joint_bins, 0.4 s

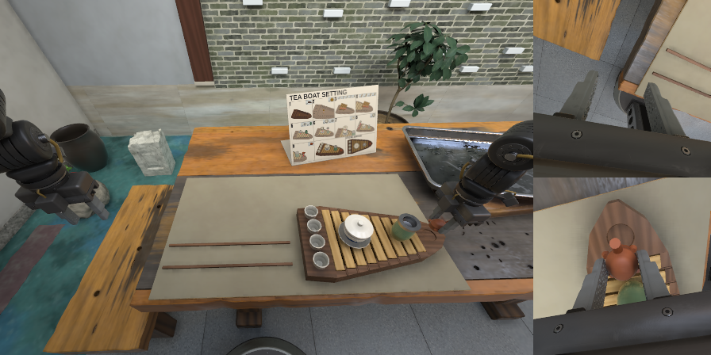R joints 107 60 -127 97 -67 6 31, 476 -492 117, -1 0 -100, -100 -6 1, 36. L joints 128 64 -127 125 -80 12 -21, 401 430 230, 0 0 -100, 23 -97 0, 55. Torso joints 742. Base. Head 2 46. Camera 130 2 658, 69 2 -72, 3 -100 0

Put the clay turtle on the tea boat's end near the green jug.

111 130 138 120 133 122 122 62 128 128 128 128 128 128 128 127 128 128 128 128 128 128
